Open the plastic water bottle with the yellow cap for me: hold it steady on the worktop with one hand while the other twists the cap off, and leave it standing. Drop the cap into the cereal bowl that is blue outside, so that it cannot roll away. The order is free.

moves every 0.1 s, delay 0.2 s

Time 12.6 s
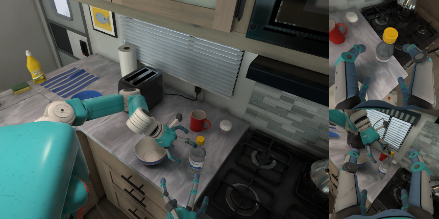C540 R516649334516512598589540481126t500427623i572500623m500572623r428500623e466692251 L518654384568572511569442456101t500558623i557500623m500443623r443500623e461646441

R507531531504508510500 L501477500494495518500t500494500i495500500m500505500r505500500e507461497
R507530531503507510500 L504477501494495518500t500492500e506461495
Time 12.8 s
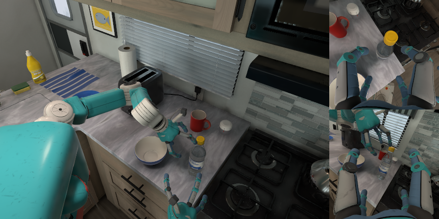C540 R517656340521511597584548477126t500427623i572500623m500572623r428500623e461695256 L517650384558581510577449462090t500555623i550500623m500451623r451500623e463637441

R507527530503507510500 L507478501495495517500t500501500i494500500m500506500r506500500e505463492
R507524528503507509500e492500515 L510481502496494517500t500494500i483500498m500517498r517500498e506466489
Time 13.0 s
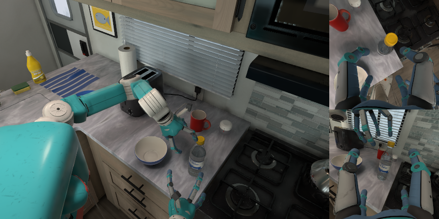C540 R519663347526510596579555473126t500427623i572500623m500572623r428500623e457697261 L518645384547588508585458467085t500551623i548500623m500452623r452500623e465628440

R507521526502506508500e501498504 L514484502496494518500t500497500i499500500m500501500r501500500e507470485
R507518523502505507500e508496499 L518487502496494517500t500495500i497500500m500503500r503500500e509473481
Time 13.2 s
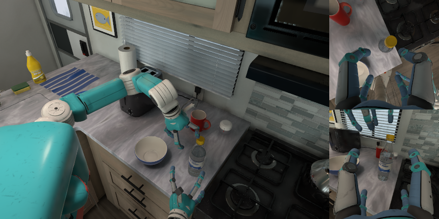C540 R521669354530510595573562471126t500427623i572500623m500572623r428500623e453698267 L519641384535594506591468472081t500550623i545500623m500455623r455500623e466620439

R506515520502504505500e509496499 L521491503496494517500t500499500i508500501m500492501r492500501e510476477
R505512518501503504500e509495501 L521495503497494516500i505500500e512479473
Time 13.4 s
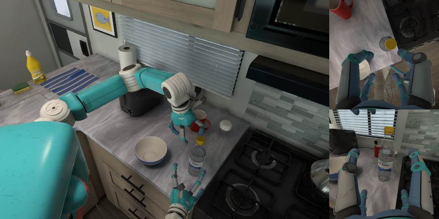C540 R523674359533510594568566469126t500427623i572500623m500572623r428500623e453698268 L522638385521598504595480478072t500546623i539500623m500461623r461500623e468613435

R505509515 L520498503498495511500e511485475
R504506512 L517500503499497506500e508493481
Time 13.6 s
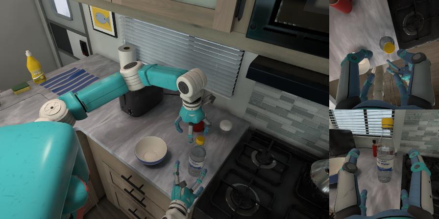C540 R524677364535510593565569468126t500427623i572500623m500572623r428500623e455697268 L527636385508600501598492482074t500545623i543500623m500458623r458500623e470608431

R502503507 L510500503
hold
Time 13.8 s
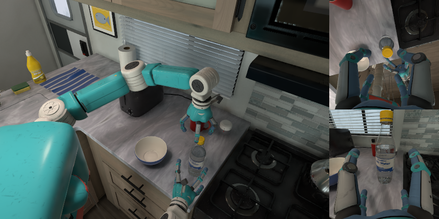C540 R525679367536511593563570467126t500427623i572500623m500572623r428500623e457696269 L531636386501600500599499486077t500545623i545500623m500455623r455500623e472604425

hold
hold
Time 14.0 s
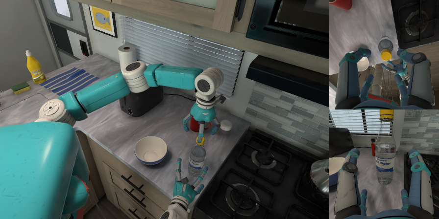C540 R526680368536511593563570467126t500427623i572500623m500572623r428500623e458695270 L533637387499600499599500486077t500545623i546500623m500455623r455500623e474604422

hold
hold
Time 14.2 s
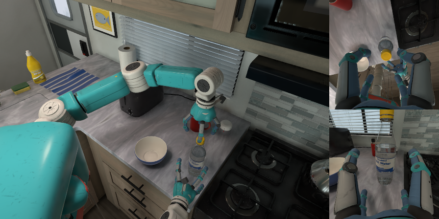C540 R526680368536511593563570467126t500427623i572500623m500572623r428500623e458695270 L533637386500600500599500486077t500545623i546500623m500454623r454500623e474604422

R499497500
R498497500
hold
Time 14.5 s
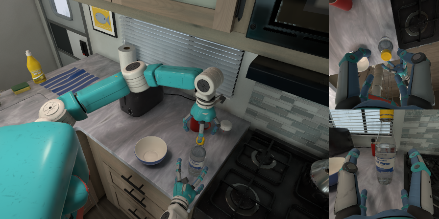C540 R526680368536511593563570467126t500427623i572500623m500572623r428500623e458695270 L533637386500600500599500486077t500545623i546500623m500454623r454500623e474604422

hold
hold
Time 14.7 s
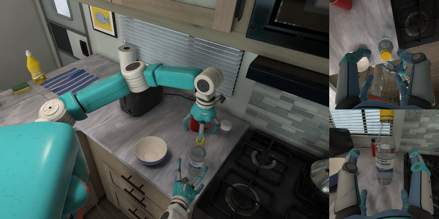C540 R526680368536511593563570467126t500427623i572500623m500572623r428500623e458695270 L533637386500600500599500486077t500545623i546500623m500454623r454500623e474604422

R504500509 L502504499500504500500t500492500i492500500m500508500r508500500
R508501518t500504500i496500500m500496500r504500500e513489508 L505510498500508500500t500498500i497500500m500503500r503500500
R510501523501500500500t500512500i488500500m500488500r512500500e516485511 L504514499500510500500t500491499i487500498m500513498r513500498
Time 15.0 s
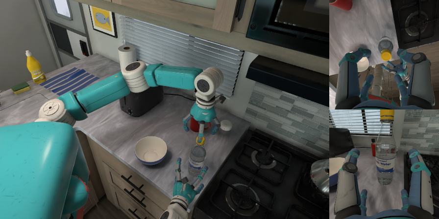C540 R525680368536511593563570467126t500427623i572500623m500572623r428500623e457695270 L533637386500600500599500486077t500545623i546500623m500454623r454500623e474604422

R511502524e517484510 L502515500500510500500t500495500i495500500m500505500r505500500
R509501523t500510499i490500499m500490499r510500499e518483509 L500514500500509500500i495500500m500505500r505500500
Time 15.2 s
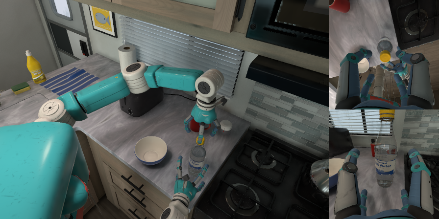C540 R527680372536511593563570467126t500428623i572500623m500572623r428500623e460693272 L534639386500600500598500480069t500541623i542500623m500458623r458500623e474605422

R507500519t500507499i490500499m500490499r510500499e515485509 L499512499500508500500
R506500515t500506500i496500500m500496500r504500500e512487508 L499510499500507500500t500491498i487500497m500513497r513500497
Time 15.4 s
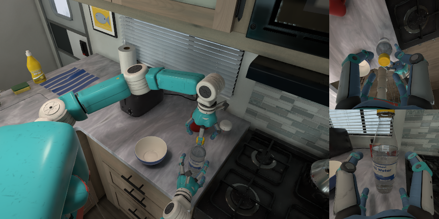C540 R530681377536510593563571468112t500437624i563500624m500563624r437500624e464689274 L535643386500600500596500473060t500538623i536500622m500464622r464500623e475607422

R504500513500501500500t500505500i495500500m500495500r505500500e510489507 L499508500500505500500t500497500i498500500m500502500r502500500
R502499507t500499501i491500500m500491500r509500500 L499504500500503500500t500493498i491500498m500510498r510500498
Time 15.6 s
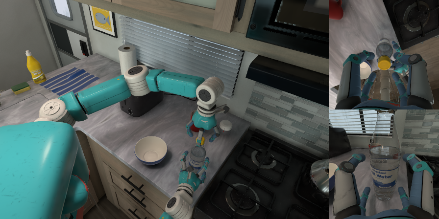C540 R532681381536510593563570468102t500442623i558500623m500558623r442500623e467686276 L535646386500600500594500467058t500536623i536500623m500464623r464500623e475608422

Rt500507501i479500499m500479499r521500499 Lt500502501i504500502m500496502r496500502
R499498500t500516501i468500496m500469496r531500496 Lm500496501r496500501
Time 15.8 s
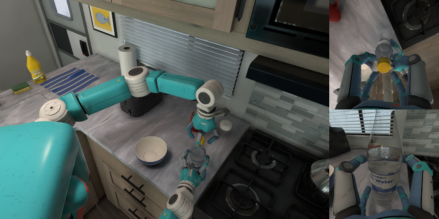C540 R533682384536510593563570468097t500445623i555500623m500555623r445500623e470683278 L535648386500600500593500463047t500531622i530500622m500470622r470500622e475610423

Rt500515500i474500496m500473496r528500496
Rt500517499i473500495m500470494r532500494
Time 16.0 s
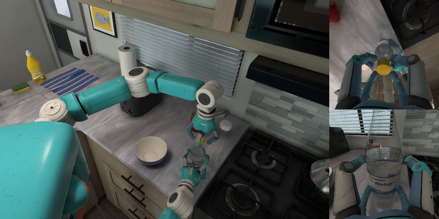C540 R533682385536510593563571467091t500445624i550500623m500550623r449500623e470683278 L535648386499600500592500462045t500530622i529500622m500472622r472500622e475610423

Rt500515499 Lt500501500i501500500m500499500r499500500
hold
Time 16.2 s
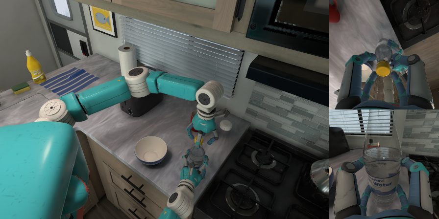C540 R533682385536510593563571467085t500449624i545500623m500547623r451500623e470683278 L535648386499600500592500462052t500533623i533500623m500467623r467500623e475610423

hold
hold
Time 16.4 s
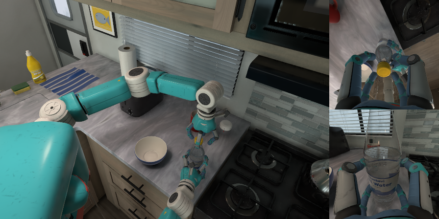C540 R533682385536511593563571467082t500451624i544500623m500546623r452500623e470683278 L535648386499600500592501462053t500533623i533500623m500466623r466500623e475610423

Rm499474494
hold
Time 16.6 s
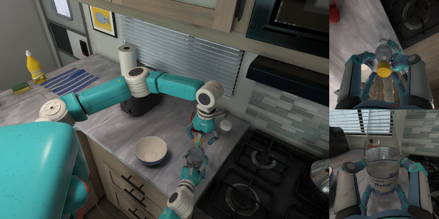C540 R533682385536510593563570467080t500451624i542500623m500545623r453500623e470683278 L535648386499600500592500462053t500534623i533500623m500466623r466500623e475610423

hold
R498497500
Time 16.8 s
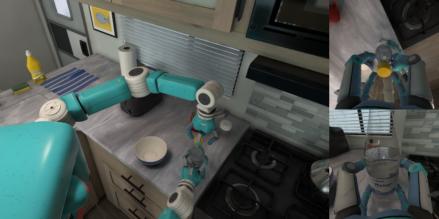C540 R533682385536510593563570467079t500452624i542500623m500544623r453500623e470683278 L535648386499600500592500462054t500534623i533500623m500466623r466500623e475610423

Rm499474494
Rm499474494
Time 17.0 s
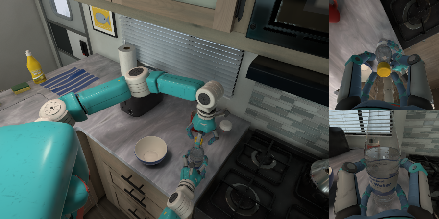C540 R533682385536510593563570467079t500452624i542500623m500544623r453500623e470683278 L535648386499600500592500462054t500534623i533500623m500466623r466500623e475610423

Rm498474494
Rm498474494
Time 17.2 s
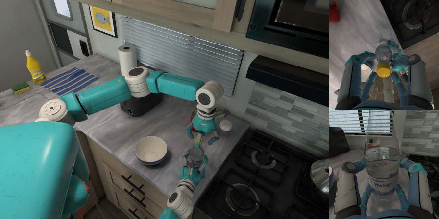C540 R533682385536510593563570467079t500452624i542500623m500544623r453500623e470683278 L535648386499600500592500462054t500534623i533500623m500466623r466500623e475610423

Ri478501495m498474495r529501494
Ri478501495m498474495r529501494 L497498499t500495500i495500500m500505500r505500500
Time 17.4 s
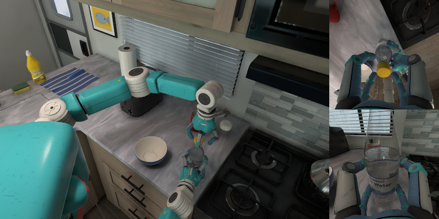C540 R533682385536510593563570467079t500452624i542500623m500544623r453500623e470683278 L535648386499600500592500462054t500534623i533500623m500466623r466500623e475610423

R499497500i478501495m498474495r529501494 L495498499500500499500
Ri478501495m498474494r529501494 L493499499t500495500i495500500m500505500r505500500
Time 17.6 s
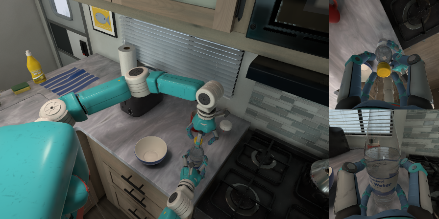C540 R533682385536510593563570467079t500452624i542500623m500544623r453500623e470683278 L535648386499600500592500462054t500534623i533500623m500466623r466500623e475610423

Ri478501495m498474494r529501494 L493499499t500496499i494500498m500505498r506500498
Ri478501495m497474494r529501494 L495498498t500484494i477500491m500522491r523500491
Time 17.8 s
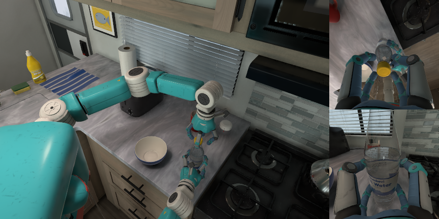C540 R533682385536510593563570467079t500452624i542500623m500544623r453500623e470683278 L534648386500600500592500462047t500530623i531500623m500469623r469500623e475610423

Ri478501495m497474494r529501494 L497498498t500494498i491500497m500508497r508500497
Ri478501495m497474494r529501494 L498498499t500486495i480500492m500519492r519500492
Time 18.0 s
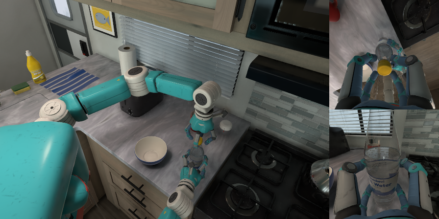C540 R533682385536510593563570467079t500452624i542500623m500544623r453500623e470683278 L533649386500600500592500462043t500528623i528500623m500472623r472500623e474610425

Ri478501495m497474494r529501494 Lt500507503i508500503m500492504r492500503
Ri478501495m497474494r529501494 Lt500492497i486500495m500513496r514500495
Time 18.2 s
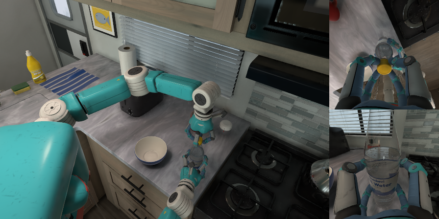C540 R533682385536510593563570467079t500452624i542500623m500544623r454500623e470683278 L533649385500600500592500462027t500521621i520500620m500480620r480500620e474610425

Ri478501495m497474494r529501494 Lt500478487i468500478m500531480r532500479
Ri478501495m496474494r529501494 Lt500467475i457500460m500542461r542500461
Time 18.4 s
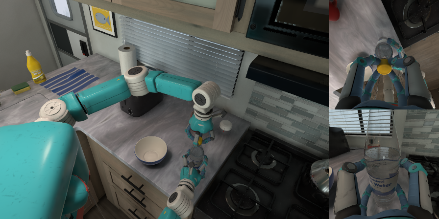C540 R533682385536510593563570467079t500452624i542500623m500544623r453500623e470683278 L532648385500600500592500462027t500521621i520500621m500480620r480500621e474610425

Ri478501495m496474494r529501494 Lt500470477i459500461m500540463r541500462
Ri478501495m496474494r529501494 L498498500500495500500i460500463m500539464r540500463
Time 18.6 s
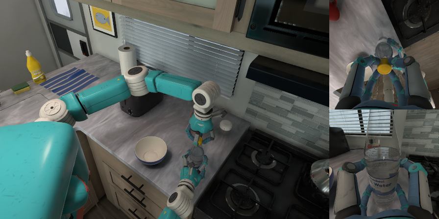C540 R533682385536510593563570467079t500452624i542500623m500544623r454500623e470683278 L532648385500600500592500462025t500520621i519500621m500481621r481500621e474610425

Ri478501495m496474494r529501494 L498498500500487500500t500471478
Ri478501495m496474494r529501494 L499498500500478500500
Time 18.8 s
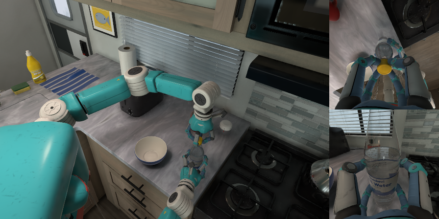C540 R533682385536510593563570467079t500452624i542500623m500544623r454500623e470683278 L532649385500600500592500462024t500519620i519500620m500482620r481500620e474610425

R499498500500500500500i478501495m496474494r529501494 L499498500500470500500t500471479r540500464
Ri477501495m496474494r529501494 L499498499500463500500
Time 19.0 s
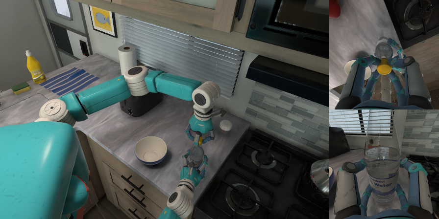C540 R533682385536510593563570468079t500452624i542500623m500544623r454500623e470683278 L532648385500600500595500470024t500519620i519500620m500482620r481500620e474610425

Ri477501494m496474494r528501494 L499498500500457499500
R500498499i477501494m496473493r527501495 L499498501501452499500e498495501
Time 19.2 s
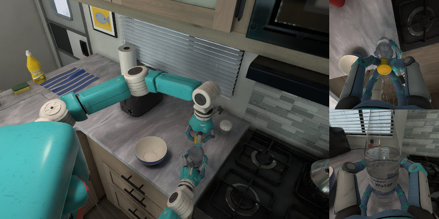C540 R533682385535510593563570468078t500453624i542500623m500544623r454500623e471682278 L532648385500600500600500490024t500519620i518500620m500482620r481500620e474610425

Ri477502494m496473493r527502495 L498498501501448500500
Ri478502495m496473494r527502495 L498498500500447500500
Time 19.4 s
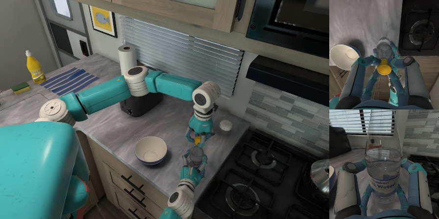C540 R533682385534511593564570468077t500454624i542500624m500544624r455500623e471682278 L532648385500600500598500520024t500519620i518500620m500482620r481500620e474610425

Ri478502495m496473494r527502495 L499499501500447500500
Ri478502495m496473494r527502495 L499499501500448500500e499496500
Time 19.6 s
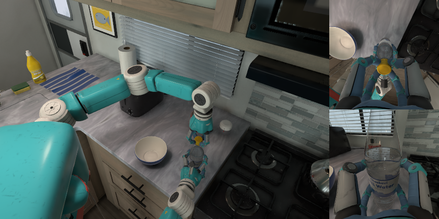C540 R533682385535511593563570468077t500453624i541500623m500544623r455500623e471682278 L532648385501600500584499554024t500519620i518500620m500482620r481500620e474609425

Ri478502495m495473494r527502495 L498498500500448500500
Ri479502495m495473494r527502495 L498498500500448500500
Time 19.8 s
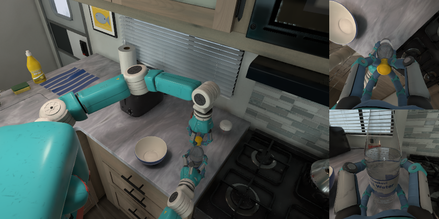C540 R533682386536511593563570467077t500453624i541500624m500544623r455500623e470682278 L532648385501600500557500582024t500519620i518500620m500482620r481500620e474609425

Ri479502494m495473493r527502494 L498498501500448500500
Rt499510499i479502494m495473493r527502494 L499498501501448501500
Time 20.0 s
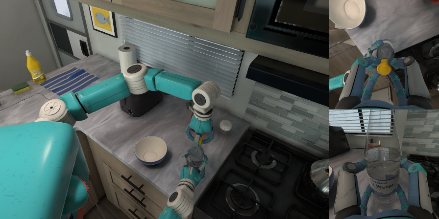C540 R533682386536511593563570467077t500453624i541500624m500544623r455500623e470682278 L533648385501600500522500598024t500519620i518500620m500482620r481500620e473608425

Ri479502495m495473494r528502495 L499498500500448501500e500495498
Rt499510499i479502495m495473494r528502494 L498499500500449500500
